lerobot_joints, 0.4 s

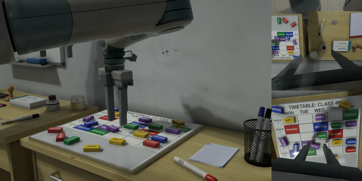R joints 100 42 -110 102 94 -76 -99, 614 -240 799, 1 0 -100, -38 -93 0, 56. L joints 106 17 -94 65 103 -97 48, 723 107 993, 0 0 -100, 0 100 0, 128. Torso joints 576. Base. Camera -201 -762 1107, 86 47 -22, 48 -88 -3
{"right_j1.pos": 99.9, "right_j2.pos": 41.6, "right_j3.pos": -109.5, "right_j4.pos": 101.9, "right_j5.pos": 94.0, "right_j6.pos": -75.7, "right_j7.pos": -99.2, "right_grip.pos": 44, "left_j1.pos": 106.0, "left_j2.pos": 17.2, "left_j3.pos": -93.8, "left_j4.pos": 65.2, "left_j5.pos": 103.4, "left_j6.pos": -97.2, "left_j7.pos": 48.4, "left_grip.pos": 100, "t1.pos": 576.3, "forward.pos": 0.0, "left.pos": 0.0, "turn_left.pos": 0.0}

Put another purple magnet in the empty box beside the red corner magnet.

{"right_j1.pos": 99.5, "right_j2.pos": 41.3, "right_j3.pos": -109.5, "right_j4.pos": 103.9, "right_j5.pos": 93.7, "right_j6.pos": -75.2, "right_j7.pos": -92.1, "right_grip.pos": 44, "left_j1.pos": 106.0, "left_j2.pos": 17.2, "left_j3.pos": -93.8, "left_j4.pos": 65.2, "left_j5.pos": 103.4, "left_j6.pos": -97.2, "left_j7.pos": 48.4, "left_grip.pos": 100, "t1.pos": 576.4, "forward.pos": 0.0, "left.pos": 0.0, "turn_left.pos": 0.0}
